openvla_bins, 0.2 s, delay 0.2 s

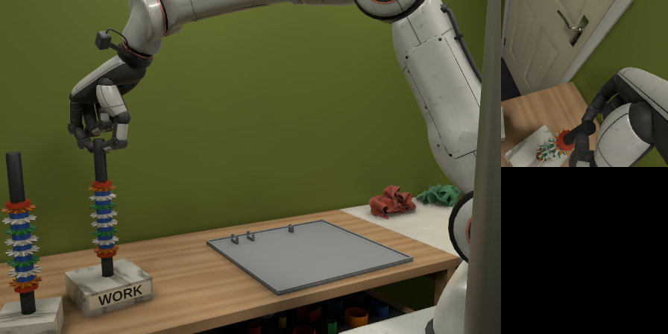R -293 -26 969, 0 99 16, -86 -8 50, 7, tips 25 45 154, 25 83 157, 9 64 89, -14 62 79, -31 59 72. Base. Camera 448, -1 -98 -19

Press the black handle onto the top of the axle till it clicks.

128 128 128 128 130 128 0 128 128 128 128 128 128 128 128 128 128 128 128 128 128 128 128 128 128
